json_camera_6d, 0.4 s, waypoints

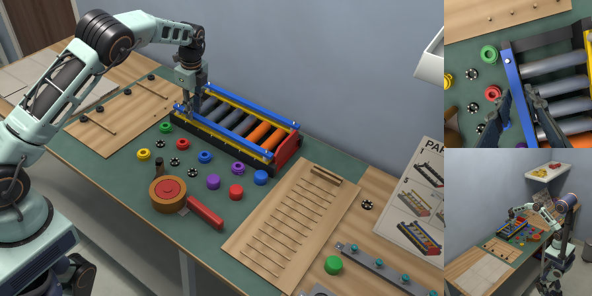R -97 -124 1294, -2 71 70, 60 -55 58, 29. Base. Camera 924, 2 -71 -70
{"arm": {"position": [-0.097, -0.124, 1.294], "rotation": [-0.797, -0.436, 0.418, 0.603, -0.552, 0.575], "gripper": 0.029}, "base": [0.000, 0.000, 0.000]}

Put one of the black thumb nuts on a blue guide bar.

{"arm": {"position": [-0.103, -0.137, 1.281], "rotation": [-0.813, -0.421, 0.402, 0.582, -0.563, 0.587], "gripper": 0.029}, "base": [0.000, 0.000, 0.000]}
